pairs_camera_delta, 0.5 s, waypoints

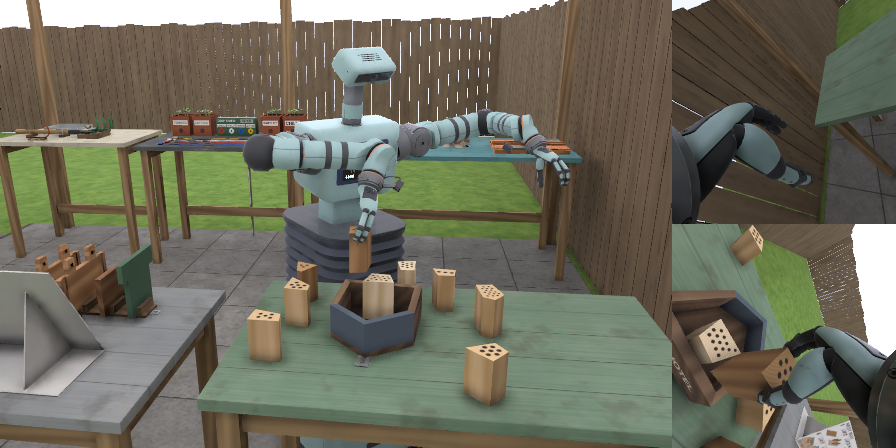R 57 24 1412, -33 90 28, -1 29 -96, 53, tips 13 4 105, 18 69 105, 3 71 105. L 642 -121 1738, 15 98 8, -49 0 87, 68, tips 13 1 105, 18 -79 106, 3 -79 105. Base. Camera 1491, -2 -95 -30

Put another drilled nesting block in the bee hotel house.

R: position x=-3 y=+5 z=-7 rotation rx=+0.2 ry=+10.2 rz=+3.4 grip=-15 thumb thumb_x=+0 thumb_y=+13 thumb_z=-1 index index_x=-1 index_y=-9 index_z=-1 middle middle_x=+0 middle_y=-4 middle_z=-1 | L: position x=+0 y=+0 z=+0 rotation rx=-0.2 ry=+0.3 rz=+0.6 grip=+1 index index_x=+0 index_y=+0 index_z=+0 middle middle_x=+0 middle_y=+0 middle_z=+0 | base forward=+0 left=+0 turn_left=+0.0
